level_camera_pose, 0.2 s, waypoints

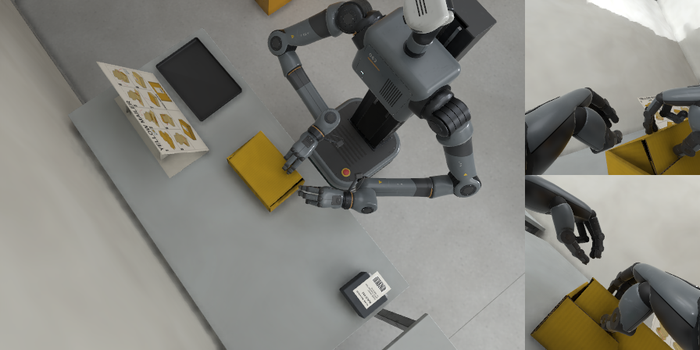R 105 1394 352, -51 73 -45, -47 -68 -56, 37, tips 16 18 123, 26 72 125, 6 71 124, -13 40 65. L 149 1357 260, -83 47 31, 55 79 28, 14, tips 18 -33 123, 25 -64 124, 6 -64 125, -13 -40 66. Base. Camera 1511, 0 97 22, 100 0 0
R526849338449573455453432444037t500500500i500500500m500500500r500500500 L537839315417547531555579528014t500500500i500500500m500500500r500500500 B500500500

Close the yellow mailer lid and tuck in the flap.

R525849340449574456452433444037t500501500m500502500 L539838312421557522560578518018t498504501r500500499
